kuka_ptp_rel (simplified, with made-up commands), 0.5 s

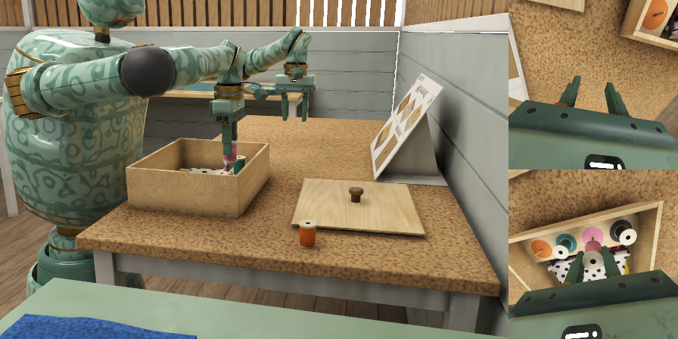R joints 115 19 -91 103 136 -110 119, 472 -37 930, 1 -1 -100, 1 -100 1, 31. L joints 106 41 -74 86 140 -135 6, 582 250 961, 0 0 -100, -100 0 0, 46. Torso joints 201. Base. Camera 798 -1072 1202, -24 93 -29, 97 25 0

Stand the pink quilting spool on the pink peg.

R: PTP_REL {A1 -1.67, A2 0.12, A3 -0.55, A4 0.80, A5 -2.85, A6 1.35, A7 -0.04}
R: GRIP(27.3)
